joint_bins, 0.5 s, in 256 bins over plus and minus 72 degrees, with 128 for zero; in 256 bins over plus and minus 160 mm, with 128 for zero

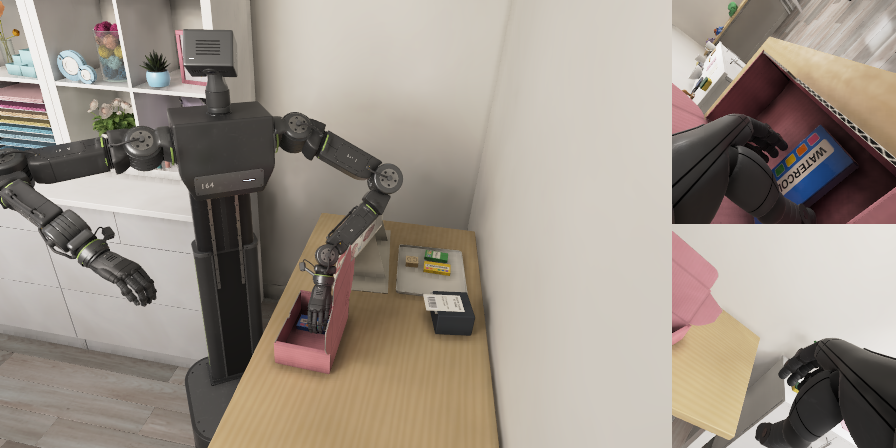R joints 46 88 -56 121 106 -28 -26, 462 -269 336, 24 24 -94, 66 67 34, 50, tips 13 8 104, 18 70 105, 4 71 105, -10 71 102, -23 72 91. L joints 47 58 -108 114 -5 -36 71, 345 181 28, 1 6 -100, -80 60 2, 64, tips 12 -1 105, 18 -77 106, 3 -78 105, -11 -78 103, -23 -76 91. Torso joints 864. Base. Camera 1341 -203 979, -79 35 -50, 39 92 3

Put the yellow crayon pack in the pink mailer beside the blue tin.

128 128 128 128 128 128 128 156 128 128 128 128 128 128 128 128 128 128 128 128 128 128 128 159 143 127 155 175 131 106 222 128 130 128 128 125 128 128 126 128 129 126 127 128 126 127 128 128 128 128
